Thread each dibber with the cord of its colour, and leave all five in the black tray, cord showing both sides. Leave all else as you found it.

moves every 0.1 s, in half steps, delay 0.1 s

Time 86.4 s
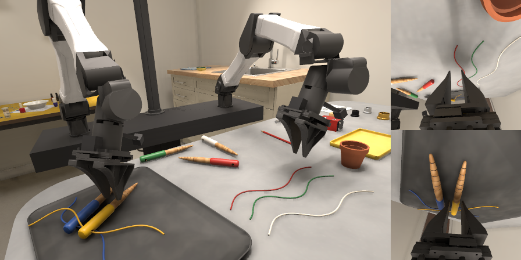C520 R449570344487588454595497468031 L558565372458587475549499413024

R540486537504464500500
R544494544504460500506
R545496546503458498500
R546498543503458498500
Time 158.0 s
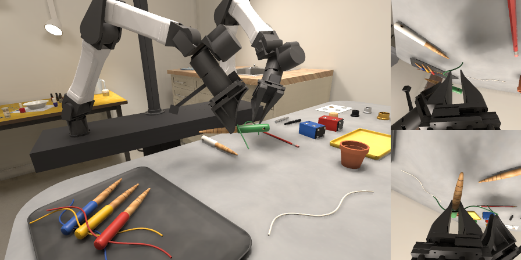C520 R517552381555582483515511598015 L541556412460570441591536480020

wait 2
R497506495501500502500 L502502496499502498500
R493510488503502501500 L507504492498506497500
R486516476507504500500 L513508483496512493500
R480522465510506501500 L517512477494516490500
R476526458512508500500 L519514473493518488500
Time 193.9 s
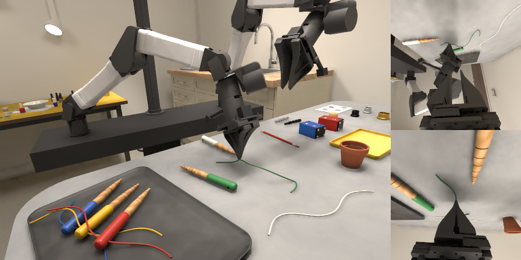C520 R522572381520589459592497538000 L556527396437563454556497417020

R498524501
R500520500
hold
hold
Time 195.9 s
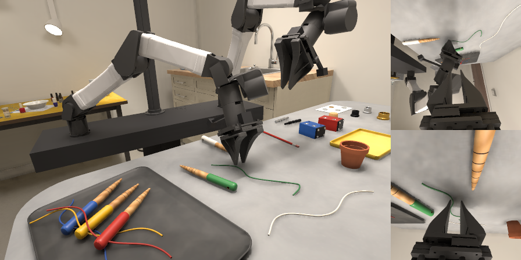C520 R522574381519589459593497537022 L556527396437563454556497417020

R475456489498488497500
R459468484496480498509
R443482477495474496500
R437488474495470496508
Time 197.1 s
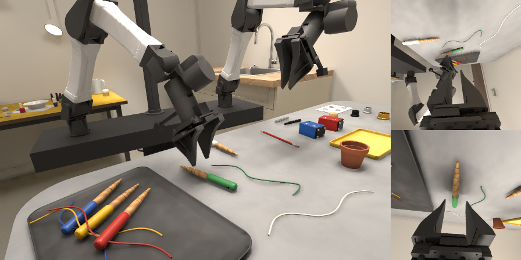C520 R496567371539585465571496570046 L556527396437563455556497417020

hold
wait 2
R503498501 L498500501505496501500
L497504502513492502500
L492510502522486501500
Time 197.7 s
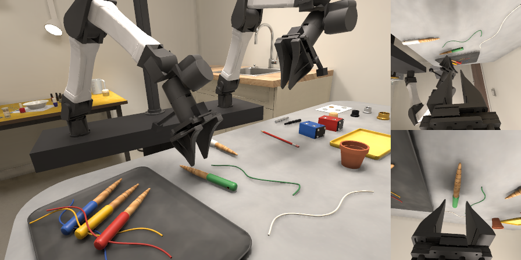C520 R495567371540585466570496571046 L556527396437563455556498418020

L488516503531482501503
L486520504534478499500
L488520503536476498500
L488520503536474498500
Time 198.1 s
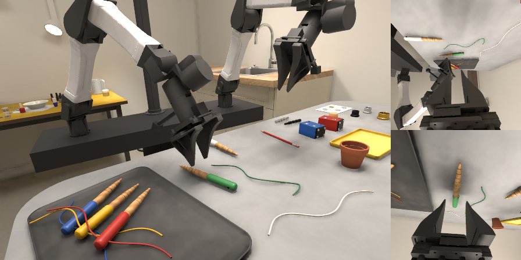C520 R495567371540585466570496571046 L554529396441569459565511425023

L488520503536474498500
L489520504535472496500
L489520504532472495500
L489520504531470494500
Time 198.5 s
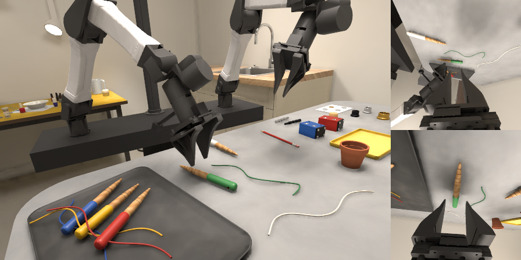C520 R495567371540585466570496571046 L551532397448579467576525440023

L488522503530470492500
L488522503530468492500
L489522502527466491500
L488520503525466490500
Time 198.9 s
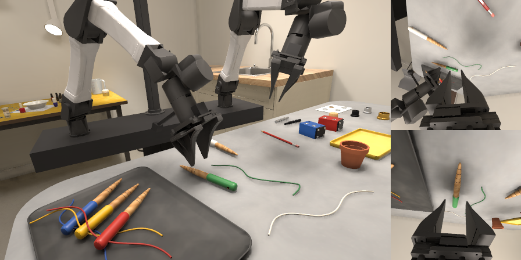C520 R495567371540585466570496571046 L549536398457586474587532462023

L489520504524466489500
L489522504524464489500
L489522504523464487500
L488522503520462486500
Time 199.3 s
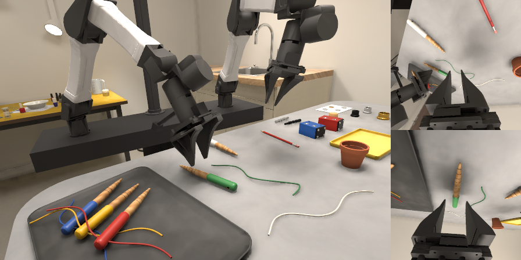C520 R495567371540585466570496571046 L546539398468592479595530487023

L489522502518462487500
L489522502515462487500
L489520502514462485500
L489520502512460484500
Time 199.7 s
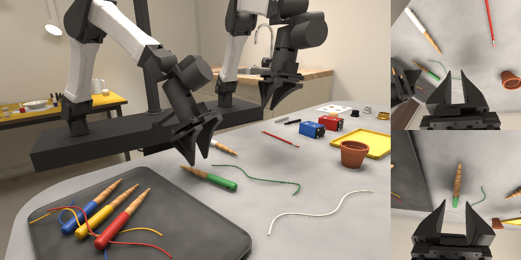C520 R495567371540585466570496571046 L544543399480597484597522513023

L488518500509460483500
L487518501507460484500
L488516503506460483500
L488516503503460482500
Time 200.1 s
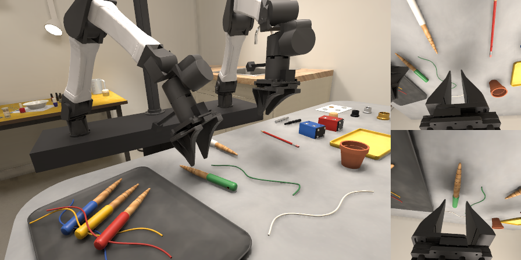C520 R495567371540585466570496571046 L542547399493599488592511538023

L488516503502460483500
L488516500499460482500
L488516500497460483500
L489516502494460482500
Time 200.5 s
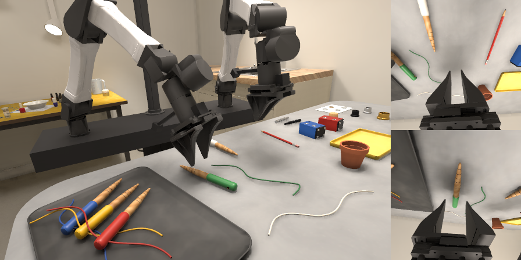C520 R495567371540585466570496571046 L539550400507599490580501560023

L488516503493460481500
L489516502492460482500
L489516502489460481500
L488516500487462482500
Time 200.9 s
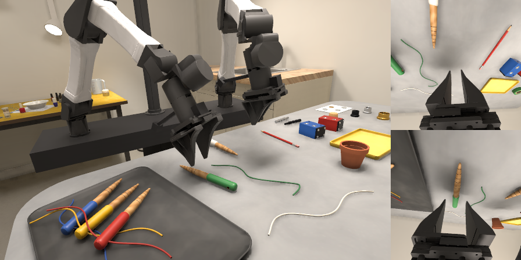C520 R495567371540585466570496571046 L537553401520597490562495578023

L488516500486462483500
L487516501484464484500
L489514502484466484500
L491510501486472487500
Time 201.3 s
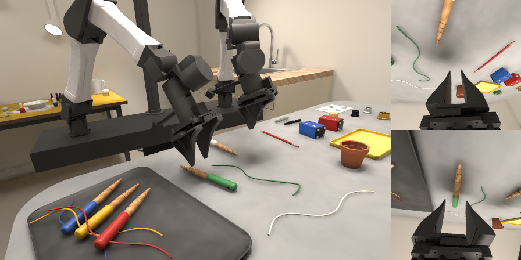C520 R495567371540585466570496571046 L535557401533594489541496591023

L495508499488480491500
L497504499
hold
L502498499499498498500
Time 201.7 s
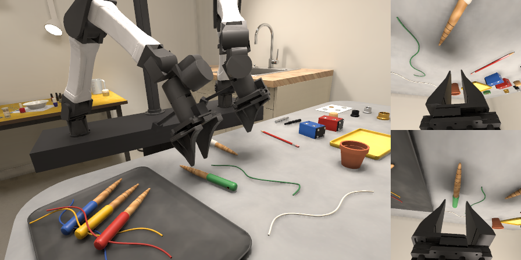C520 R495567371540585466570496571046 L533559401540591487529501596023

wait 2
R507506496499498498500 L502498499499498498500
R511514491499496498500
R515528489499494498500
R516534488
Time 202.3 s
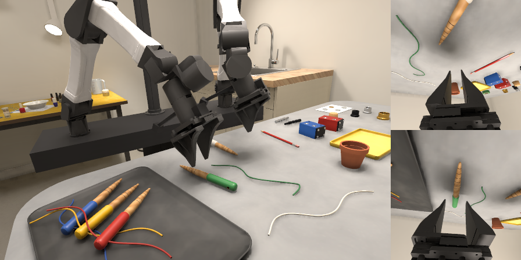C520 R496568370540585466570496571046 L533559401541590487528501596023

R514536492499496498500
R509534495
R503528498
R502520499
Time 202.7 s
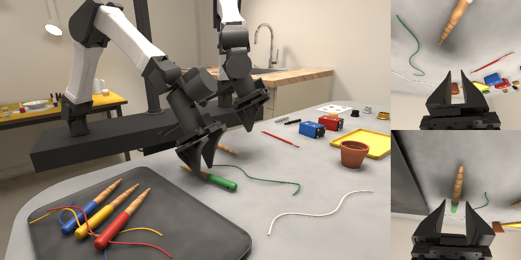C520 R498574369541585466568496573046 L533559401541590487528501596023

R500512500
hold
hold
R500504500500498500460
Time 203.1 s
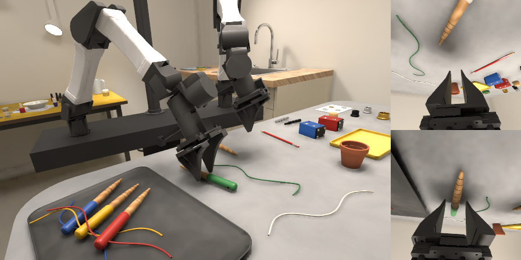C520 R498576369542584466568496573046 L533559401541590487528501596023

R502504499500498500460
R502502499500498500467
hold
hold
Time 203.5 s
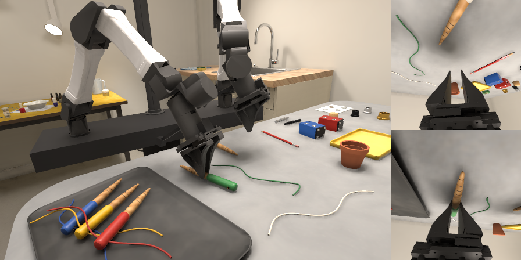C520 R498576368542584466568496573014 L533559401541590487528501596023

hold
R501494502
R501482502
R497464502
R493448500 L499500498
R473442497500500500500 L490504490
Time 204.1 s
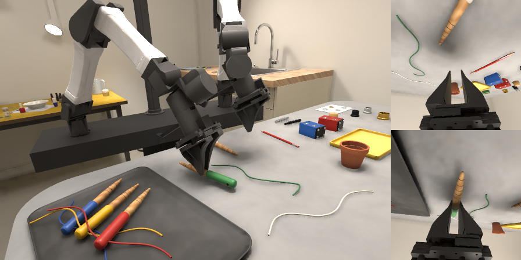C520 R497572369541585466568496573015 L533559401541590487528501596023

R451442496 L477510476
R425448495 L461520456
R408454493 L444526440
R400456491503500501500 L432532430
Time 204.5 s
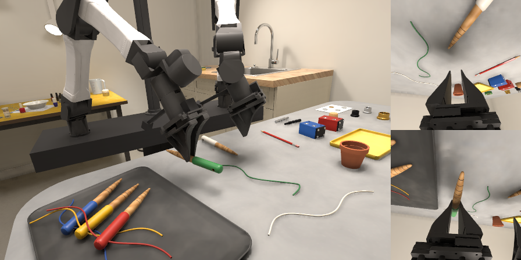C520 R488562368541584466569496573015 L528561395541590487528501596023

R403456491 L432536433502498499500
R422464492 L444532447
R446476494500500500500 L460524463
R471488498 L479514480
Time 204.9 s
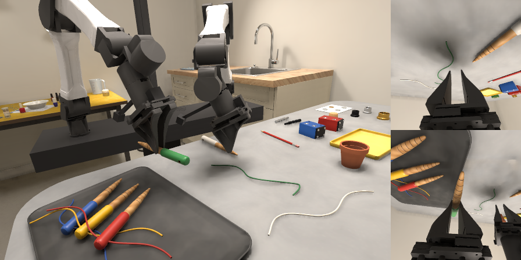C520 R472555366541585466569495572015 L516566384540591487528501596023

hold
hold
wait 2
L506508503500494500500
L512518505500490500500
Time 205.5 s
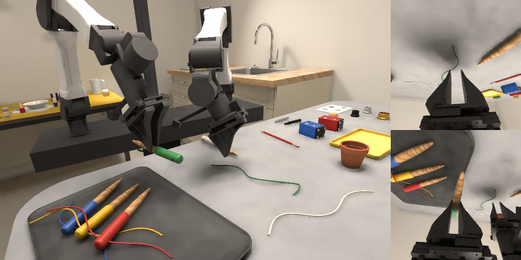C520 R469554365541585466569495572015 L514568382540591488528501596023

L514530508500484500500
L516538507500482500500
L510538506
L506534503500494500500
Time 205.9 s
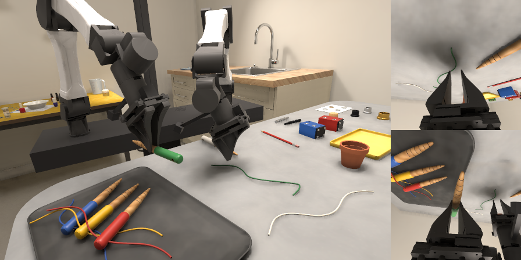C520 R469554365541585466569495572015 L516572383541591491520501598023

L503526501
L502522499
hold
hold
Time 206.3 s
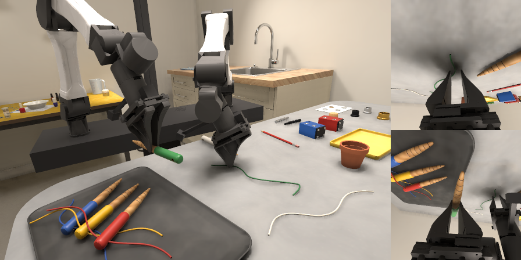C520 R469554365541585466569495572015 L517577384541591492518501598023

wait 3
L500508500500498500485
L500510500
L500510500
hold
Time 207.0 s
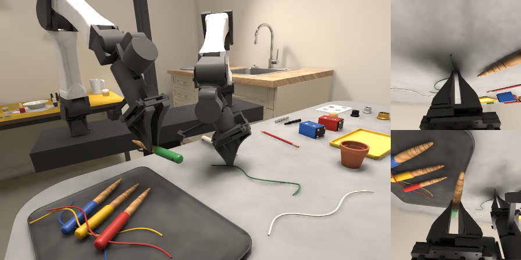C520 R469554365541585466569495572015 L517577384541591492517501598006

hold
hold
hold
L500510500500498500497
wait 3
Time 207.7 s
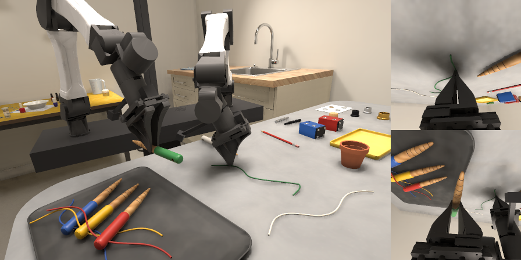C520 R469554365541585466569495572015 L517577384541591492517501598000

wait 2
L500502500
L500494500
L500478500
L500462500
L501450497
